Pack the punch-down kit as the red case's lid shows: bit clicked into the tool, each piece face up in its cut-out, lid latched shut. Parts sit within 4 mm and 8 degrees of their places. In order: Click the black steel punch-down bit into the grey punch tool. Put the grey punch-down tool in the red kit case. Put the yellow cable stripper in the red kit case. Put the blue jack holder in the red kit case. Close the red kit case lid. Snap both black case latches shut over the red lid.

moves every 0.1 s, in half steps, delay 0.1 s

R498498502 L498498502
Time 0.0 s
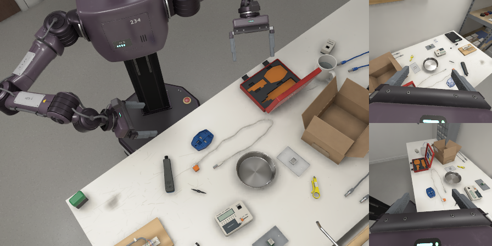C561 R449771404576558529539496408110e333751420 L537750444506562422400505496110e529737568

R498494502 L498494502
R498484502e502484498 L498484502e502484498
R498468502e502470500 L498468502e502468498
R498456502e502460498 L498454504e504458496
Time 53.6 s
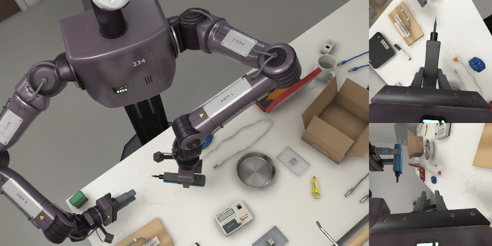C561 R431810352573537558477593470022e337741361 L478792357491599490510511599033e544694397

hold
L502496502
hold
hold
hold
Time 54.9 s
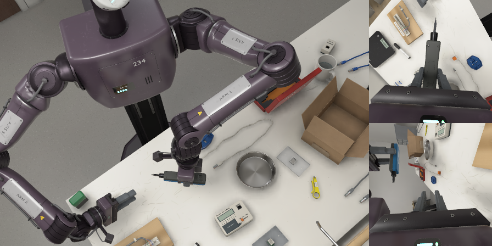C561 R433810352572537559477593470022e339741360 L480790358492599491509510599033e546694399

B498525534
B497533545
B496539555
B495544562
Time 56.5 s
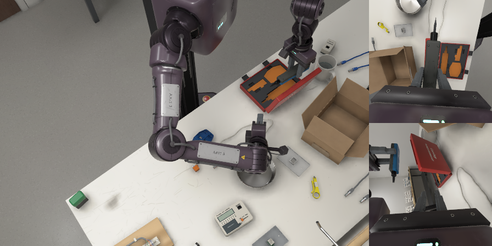C561 R548809424516537591502592462022e471741368 L580791460500599487442511581033e602694532

hold
hold
hold
hold
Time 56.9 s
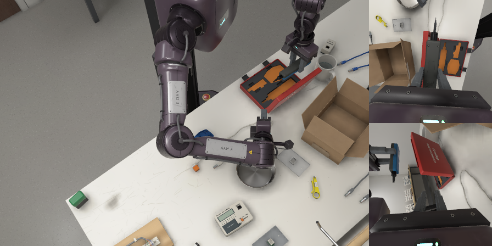C561 R548810424515537592503593462022e473741368 L580791460500599488441510580033e602694534

hold
hold
R506502501496506498518 L496490518
R515506491492512495500 L491490529
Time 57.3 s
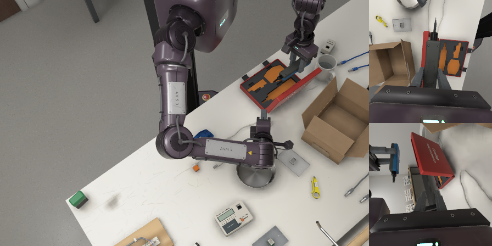C561 R550810425517538591503592461022e472741368 L580790462500599487441510580033e602693536

R522510486488520495500 L490522539
R532510481485526492500 L494562544
R537512476483530492500 L498588540502500500500
R537512474481532494500 L501596532504500500500
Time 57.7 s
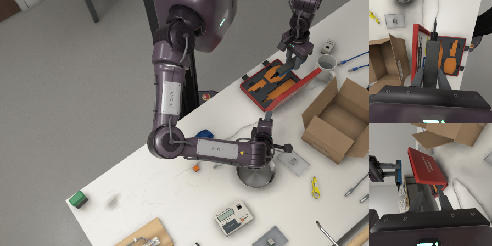C561 R556813420535546582499587452040e465740369 L579802470500599488441510580033e603700540

R535512471481532494500 L499598526506500501500
R535510469481532494500 L498598524508502499500e504550464
R533510469480532496500 L496598522510502499500
R531510469480530500500 L498594516510500499500
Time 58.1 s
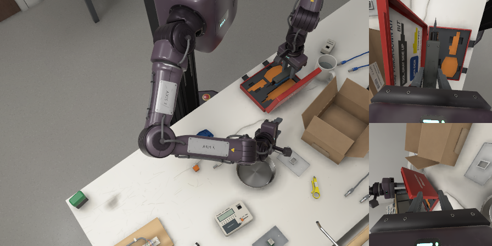C561 R564816413554555564489580440040e459739369 L579824475500600495442504581033e605712533

R531510469478530500500 L499586514508500499500
R531510469478532500500 L499576512506500499500e492568483
R529510469480532502500 L499558510504500498500e492558495
R529510469479530504500 L497542508
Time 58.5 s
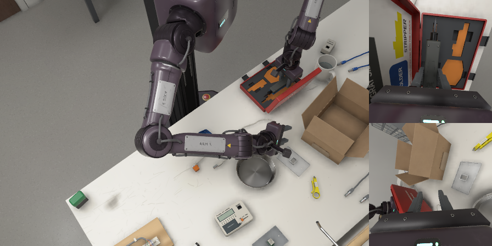C561 R571818406566564540474569433040e458739370 L579842477501600501442500581033e603725529

R529510469481530506500 L498524504
R527508469481530506500 L498510502500500500500
R528510467481530508500 L500502502
R526510466481532508500
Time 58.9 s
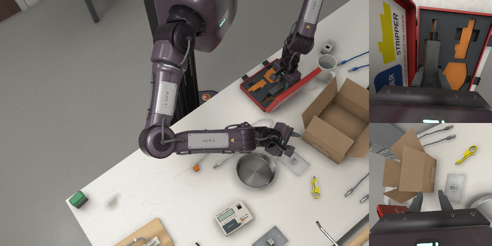C561 R578821398569571515455558432040e462743371 L578846478501600501442500581033e603728528

R525510468481532510500 L500498502
R523512468483530512500
R523512468485530512500
R521512468484530514500
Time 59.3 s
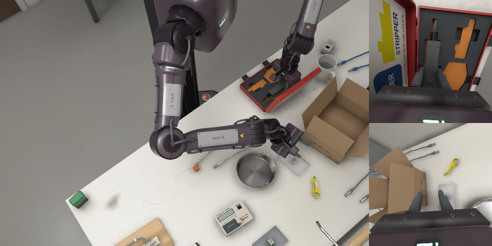C561 R583824390563577489435544439040e469749372 L578846478501600501442500581033e603728528

R521512468484532514500
R521512470486532515500
R519512472488530517500
R519514472488530517500
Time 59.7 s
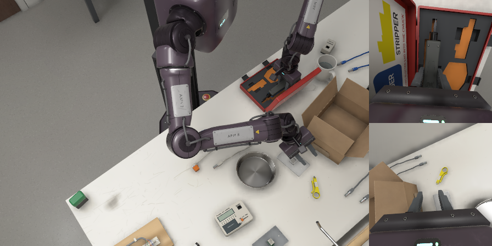C561 R588827383548582468417530452040e481756377 L578846478501600501442500581033e603728528

R519516472490530517500
R517518474490530519500
R514520477492532519500
R514520479494530519500
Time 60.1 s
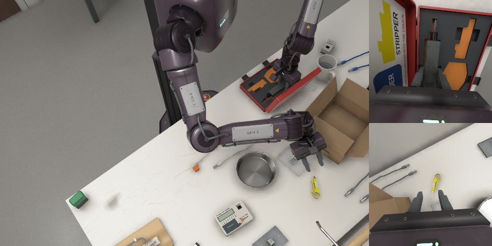C561 R593831377527584453405515472040e496762385 L578846478501600501442500581033e603728528

R510522485496526518500
R507520489496524516500
R505516492497520512500
R502512498499514508500
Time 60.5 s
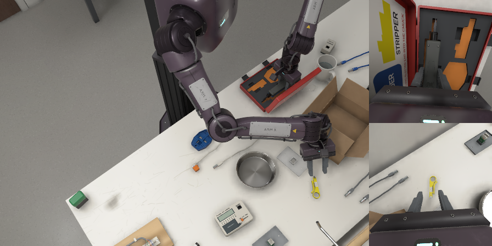C561 R595836374507585448401502490040e509764395 L578846478501600501442500581033e603728528

R498508500500508504500
R498502500498504502500
hold
R498498502500500500500
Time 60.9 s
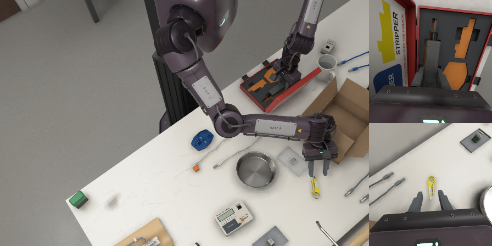C561 R595838373503585447400500494040e512764397 L578846478501600501442500581033e603728528

hold
hold
hold
hold
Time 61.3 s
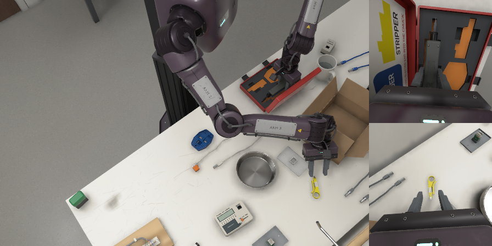C561 R595838373503585447400500494040e512764397 L578846478501600501442500581033e603728528

hold
R496498500 L498498498
hold
hold
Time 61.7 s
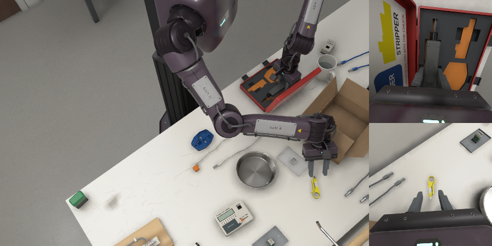C561 R595838373503585447400500494040e512764396 L578846477501600501442500581033e603728527

hold
hold
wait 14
R498514496 L498498504
R499530490500502500500 L500500504500498498500
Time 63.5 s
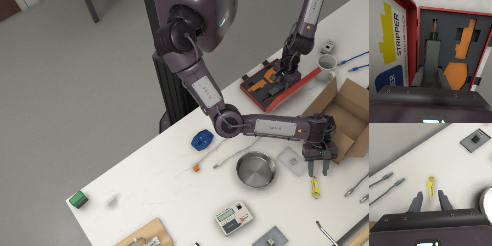C561 R595838373503585447400500494040e512764397 L578846477501600501442500581033e603728528

R498542484 L500502504
R498548482 L500504502
R498542484 L500506502
R499530490 L498506502
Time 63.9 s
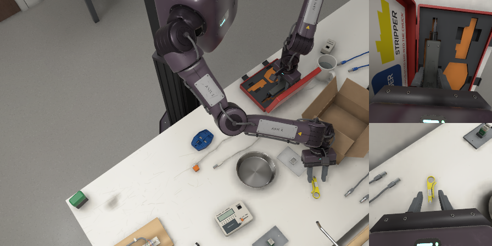C561 R595848369502585447400499495040e515763398 L579847478502600501441500581033e603728527

R499516494 L498506502
R498508498 L498508502
R498502500 L498508500
L498506500e496516502
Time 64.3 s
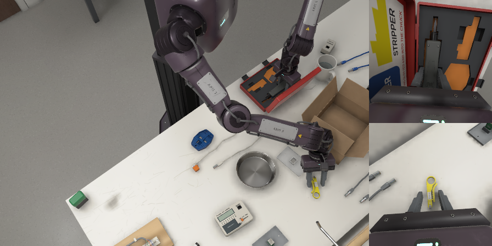C561 R595852368502585447400500495040e517762399 L579849478502600501441500581033e602730527

L498504500e497518510
L500504502e497516510
Le498510504
hold
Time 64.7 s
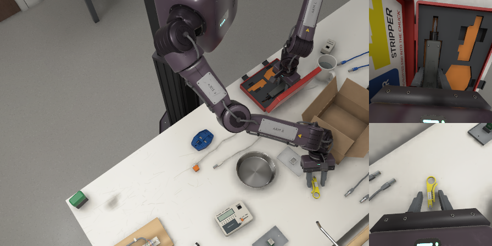C561 R595852368503585447400500495040e517762399 L579850478502600502441500581033e602733529

hold
hold
hold
hold
hold
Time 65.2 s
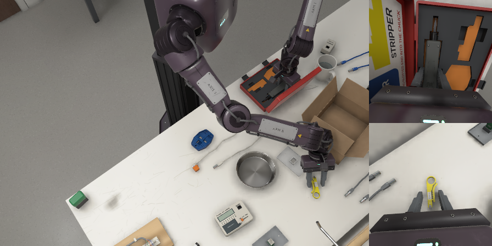C561 R595852368503585447400500495040e517762399 L579850478502600502441500581033e602733529

hold
hold
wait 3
L498498500
hold
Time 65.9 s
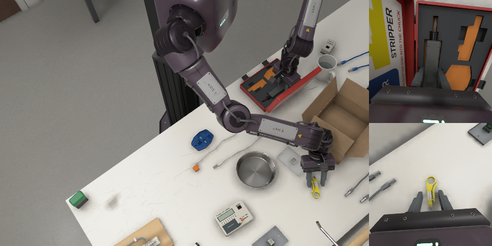C561 R595852368503585447400500495040e517762399 L579850478502600502441500581033e602733529

hold
hold
hold
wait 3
R498500502500502500460 L498500502500500500510
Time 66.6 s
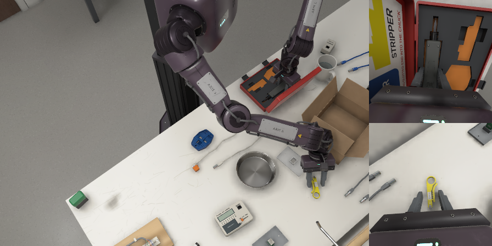C561 R595852368503585447400500495040e517762399 L579850478502600501441500581033e602732529

L498500502500500500505
hold
hold
R496500500
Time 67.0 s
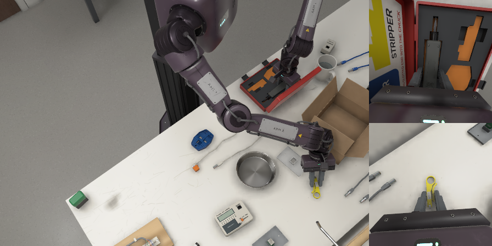C561 R595852368502585447400500496018e517762400 L578850478502600502441500581038e602733529

hold
L500498500
L498486500
L498470502
L496462504
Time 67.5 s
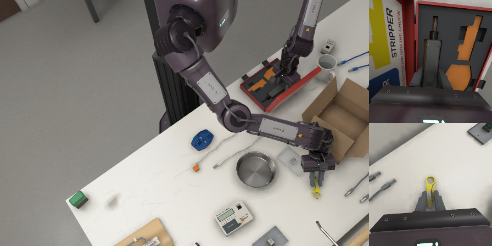C561 R596852368502585447400500496018e517762400 L578848478502600501441500581038e602731530

L493460505
L495470506
L498482504
L498492502
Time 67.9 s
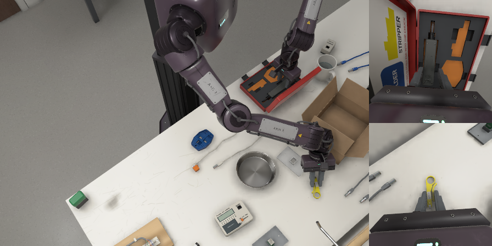C561 R595852368502585447400500495018e517762400 L578841479502600501441500581038e603727532

hold
hold
hold
hold
hold
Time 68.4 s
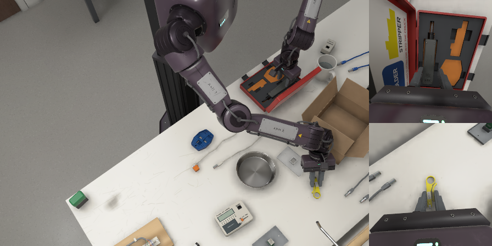C561 R595852368502585447400500495018e517762400 L578840479502600501441500581038e603727532

hold
R496496500 L498496500
R496480500500496500500 L498486502
R498458500500492500500 L498472504
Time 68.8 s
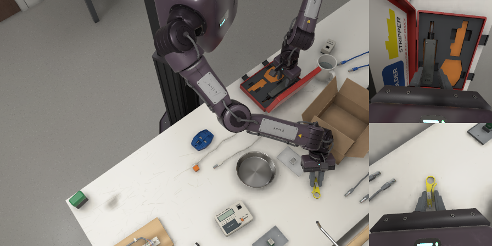C561 R595852368502585447400500495018e516763398 L578840479502600502441500581038e603726532

R498436500500490500500 L492460503
R498424502500488500500 L490456503
R498432500500490500500 L494468499
R500450500500492500500 L502484498
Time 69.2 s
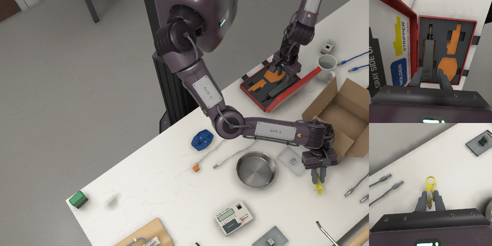C561 R595838368507585447401500486018e510762392 L576831479502600501441500581038e604722534

R500470500 L506494499
R500484502500498500500 L506498501
hold
hold
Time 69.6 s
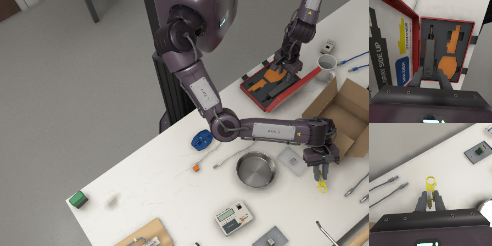C561 R596832368509585448401500483018e509761392 L578830479502600502441500581038e604722534

hold
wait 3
R500498502
hold
hold
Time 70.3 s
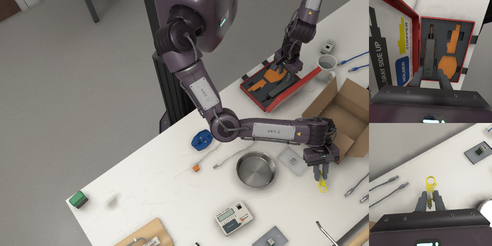C561 R596832368509585448401500484018e509761392 L578830479502600502441500581038e604722534

hold
B498497502
B492490508
B483480516
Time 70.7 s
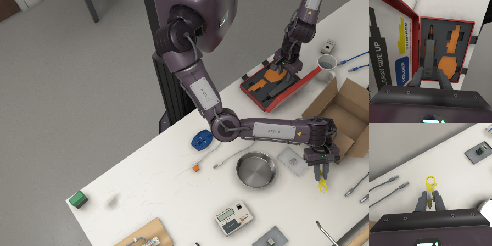C561 R596832368509585448402500482018e508761391 L576831479502600501440500580038e602722534

B475469523
B469460529
B465455534
B463453536
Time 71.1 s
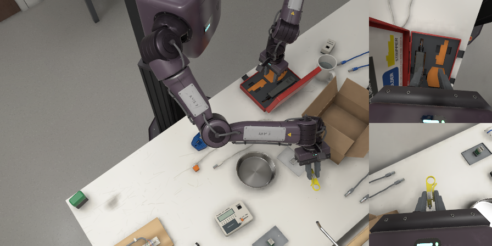C561 R586832369514585449403500474018e498762384 L557830478502600502434500575038e579722535

B464454535
B466457533
B471462529
B477470523
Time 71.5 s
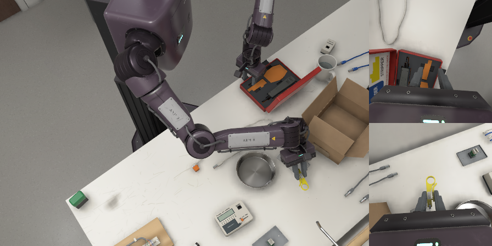C561 R576832370519585451407500464018e487761377 L537830475502600502426500568038e552722535

B484480516
B492491507
hold
hold
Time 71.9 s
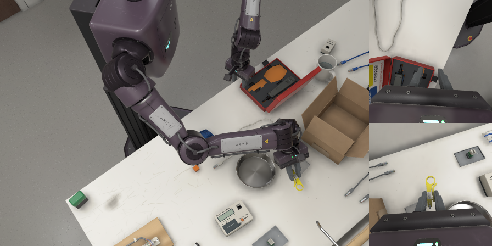C561 R574832370520585451408500462018e485761374 L531830474502600502424500565038e544722534

hold
hold
hold
hold
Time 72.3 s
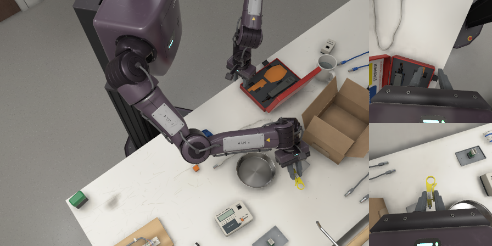C561 R574832370520585451408500462018e484761374 L531830474502600502424500565038e545722534

hold
hold
hold
R498494502500492500500 L486498484496500504540
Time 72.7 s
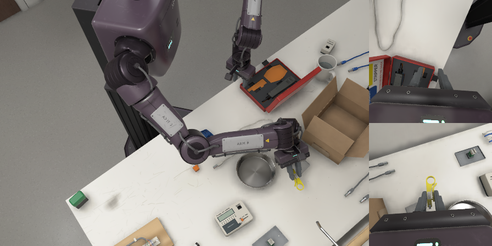C561 R574832370520585451408500462018e484761374 L531830474502600502424500565038e545722534

R498490502500484500500 L471498465489502509540
R500488500500476500500 L456498443480502516540
R502484502500468500500 L443498426476502522540
R502482504500466500500 L438500419473502523540
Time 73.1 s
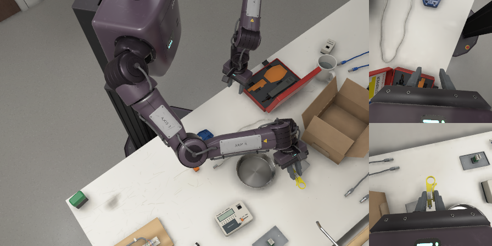C561 R574830370529585455416500446018e481759368 L523830463490599489425500566060e544725533

R502482504500464498500 L436500415471504525527
R504482504500462498500 L436502415471504525500
R502482504500462500500 L436502415473502525500
R502482504500464500500 L436504415473502525500
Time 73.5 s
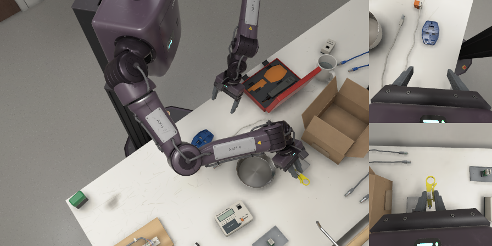C561 R575827371540585465435500424018e477754360 L509831443471591470427500568087e543734530

R502482504500464500500 L438508419471502525500
R501484506500466500500 L443512428473502523500
R501486506500470498500 L450514439478502520500
R500488504500478498500 L461516454482502516500
